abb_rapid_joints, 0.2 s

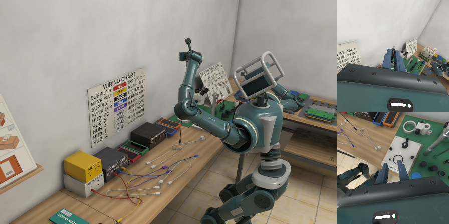R joints 115 120 -82 130 -64 82 -20, 292 -390 259, 54 39 -74, 59 -81 -1, 26. L joints 127 38 -75 95 -80 49 24, 472 19 594, 62 -75 -22, -77 -64 -1, 9. Torso joints 297. Base. Camera -373 1605 1087, 46 -78 -43, -85 -53 4
T_ROB_R: MoveAbsJ [115.2,119.6,-81.9,130.1,-63.7,81.8,-20.0], vmax, fine, tool0;
T_ROB_R: g_MoveTo 26.0;
T_ROB_L: MoveAbsJ [127.1,38.3,-74.6,94.8,-80.4,49.3,23.7], vmax, fine, tool0;
T_ROB_L: g_MoveTo 9.4;
Set_torso [297.0];
Set_base [0.0,0.0,0.0];

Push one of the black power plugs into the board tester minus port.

T_ROB_L: MoveAbsJ [127.3,39.9,-74.5,95.6,-80.4,50.0,23.9], vmax, fine, tool0;
T_ROB_L: g_MoveTo 0.0;
Set_base [0.1,0.0,0.0];
